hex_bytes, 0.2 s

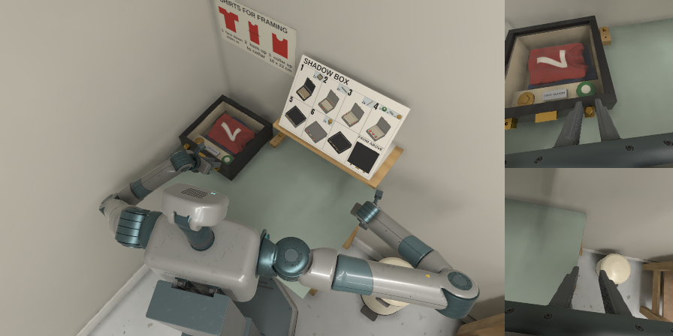R 344 1405 534, 22 94 26, 79 -1 -62, 42. L -297 1434 854, 36 82 44, 77 0 -64, 26. Base. Camera 1565, -8 87 49, 100 9 0

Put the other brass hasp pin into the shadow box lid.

800800800800800800AC18FD8D17CF800800800CBE800800800
